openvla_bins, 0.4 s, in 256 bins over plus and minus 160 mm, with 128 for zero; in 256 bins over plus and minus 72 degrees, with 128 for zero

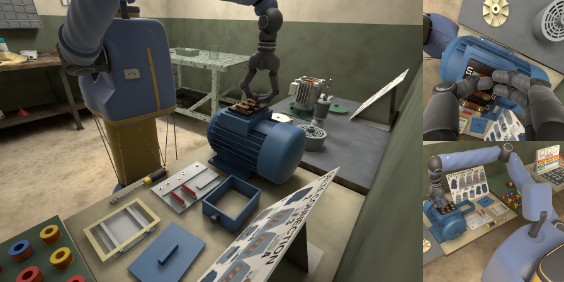R 182 -157 806, -3 86 51, 92 22 -31, 0, tips 0 -12 159, 15 7 159, -15 11 160. Camera 534, 2 -86 -51

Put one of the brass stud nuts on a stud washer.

129 126 127 128 131 130 4 128 123 130 128 130 129 128 133 130
